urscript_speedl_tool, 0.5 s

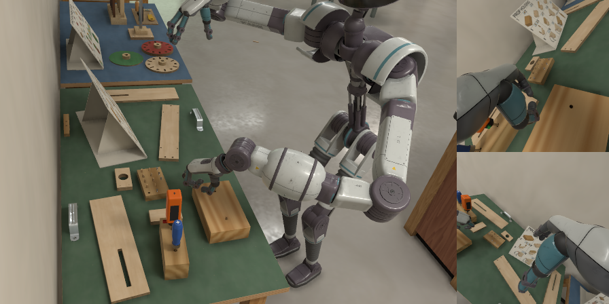R -56 596 1464, 0 100 0, -85 0 -52, 119, tips 21 -14 152, 30 130 154, 6 130 155. L 21 982 1078, -7 100 -2, 94 6 -34, 5, tips 24 -40 134, 27 -76 135, 9 -54 93. Base. Camera 1888, 8 60 80, 99 -13 0

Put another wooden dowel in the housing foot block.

speedl(in_tool([0.000, 0.000, 0.000, 0.00, 0.00, 0.00]), a=5) # right
rq_move(0) # right
set_thumb([0.000, 0.000, 0.000]) # right
set_index([0.000, 0.000, 0.000]) # right
set_middle([0.000, 0.000, 0.000]) # right
speedl(in_tool([0.055, -0.158, 0.024, -0.05, -0.09, -0.72]), a=5) # left
rq_move(245) # left
set_thumb([0.000, 0.000, 0.000]) # left
set_index([0.000, 0.000, 0.000]) # left
set_middle([0.000, 0.000, 0.000]) # left
set_base([0.000, 0.000, 0.000])
